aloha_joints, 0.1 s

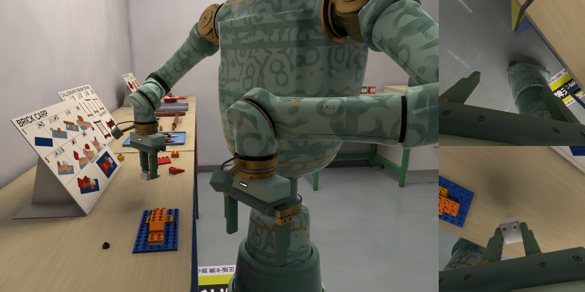R joints 26 53 -57 124 82 -109 85, 298 -237 78, 0 0 -100, 17 -99 0, 31. L joints 39 56 -63 121 90 -106 92, 336 256 107, 0 0 -100, 0 -100 0, 110. Torso joints 452. Base. Camera 678 628 410, -57 -78 -26, -80 59 -2
[0.688, 0.985, -1.097, 2.110, 1.575, -1.843, 1.600, 1.00, 0.462, 0.921, -0.988, 2.171, 1.440, -1.904, 1.490, 0.28, 0.452, 0.000, 0.000, 0.000]

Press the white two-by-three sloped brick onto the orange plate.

[0.688, 0.986, -1.097, 2.109, 1.574, -1.841, 1.598, 1.00, 0.561, 0.756, -1.073, 2.105, 1.473, -2.020, 1.315, 0.19, 0.452, 0.000, 0.000, 0.000]
